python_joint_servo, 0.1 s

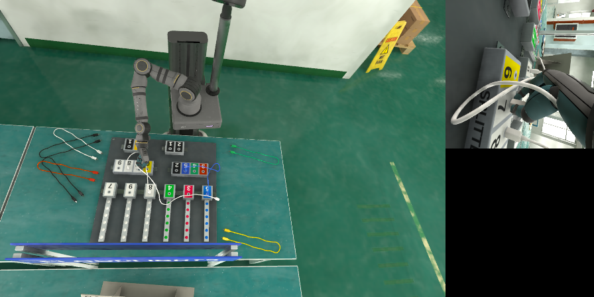R joints 119 76 64 125 -154 11 12, 390 -300 46, 38 -56 -73, 85 53 3, 1, tips 10 31 103, 13 54 106, 6 36 57. Torso joints 584. Base. Camera 973 -115 1366, -44 20 -88, 14 98 15
arm.servo_j([2.077, 1.318, 1.113, 2.177, -2.681, 0.197, 0.209])
arm.gripper.move(0.001)
arm.move_thumb(0.010, 0.031, 0.103)
arm.move_index(0.013, 0.054, 0.106)
arm.move_middle(0.006, 0.036, 0.057)
torso.move(0.584)
base.move(0.000, 0.000, 0.000)

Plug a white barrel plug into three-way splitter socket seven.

arm.servo_j([2.124, 1.322, 1.130, 2.225, -2.625, 0.216, 0.133])
arm.gripper.move(0.013)
arm.move_thumb(0.013, 0.022, 0.105)
arm.move_index(0.013, 0.056, 0.105)
arm.move_middle(0.005, 0.036, 0.062)
